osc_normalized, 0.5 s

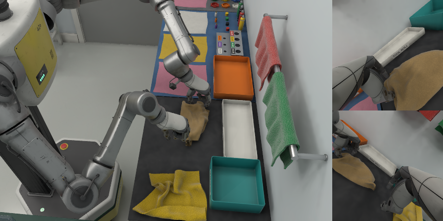R 594 -111 104, 2 0 -100, 100 5 2, 24, tips 14 23 134, 16 79 135, 7 47 80, -11 43 71. L 681 120 32, 2 -1 -100, -99 10 -2, 25, tips 14 -22 134, 16 -80 135, 6 -47 80, -11 -44 71. Base. Camera 608 -766 1036, -5 64 -77, 100 7 0

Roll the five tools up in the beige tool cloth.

[0.000, 0.000, 0.000, 0.000, 0.000, 0.000, 0.54, 0.000, 0.000, 0.000, 0.000, 0.000, 0.000, 0.000, 0.000, 0.000, 0.000, 0.000, 0.000, 0.000, 0.000, 0.000, 0.000, 0.000, 0.000, 0.78, 0.005, -0.041, -0.008, 0.000, 0.050, -0.009, 0.002, 0.001, -0.031, 0.000, 0.001, -0.026, 0.000, 0.000, 0.000]
